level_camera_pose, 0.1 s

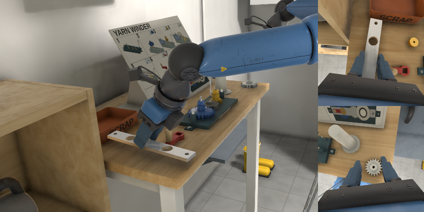R 306 278 1151, -53 84 12, 22 0 98, 49. L -54 313 670, -44 83 35, 61 -1 79, 33. Base. Camera 357, -3 33 94, 100 8 0
R576569538447584512522500598049 L486578418456583535561499579033 B500500500

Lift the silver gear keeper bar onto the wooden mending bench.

R577569538 L486583417456583534561500580000
